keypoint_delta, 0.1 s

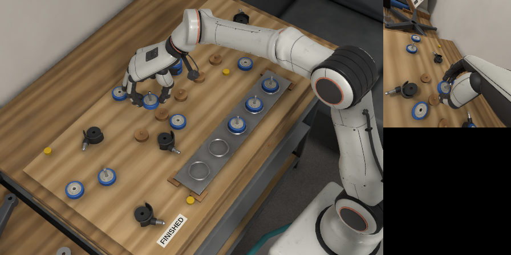R -125 1086 873, -1 100 1, -100 -1 -3, 42, tips 22 34 176, 33 98 178, 9 98 178, -14 59 80, -31 60 72. Base. Camera 1190, 0 82 58, 100 1 0

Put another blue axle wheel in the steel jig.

R549498472488500498518501498t501514497i499493499m500493498r500501500l501500500 B500500500
